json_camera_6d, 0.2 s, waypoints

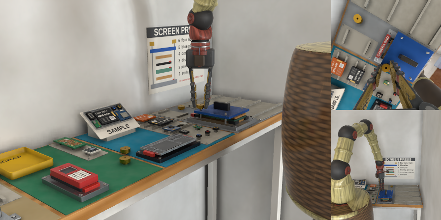R 120 -29 1272, 2 97 25, 98 2 -18, 26. Base. Camera 366, -2 -97 -25
{"arm": {"position": [0.120, -0.029, 1.272], "rotation": [0.183, -0.251, 0.951, 0.983, 0.023, -0.183], "gripper": 0.026}, "base": [0.000, 0.000, 0.000]}

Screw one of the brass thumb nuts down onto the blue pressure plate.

{"arm": {"position": [0.120, -0.026, 1.273], "rotation": [0.537, -0.230, 0.812, 0.843, 0.117, -0.525], "gripper": 0.020}, "base": [0.000, 0.000, 0.000]}
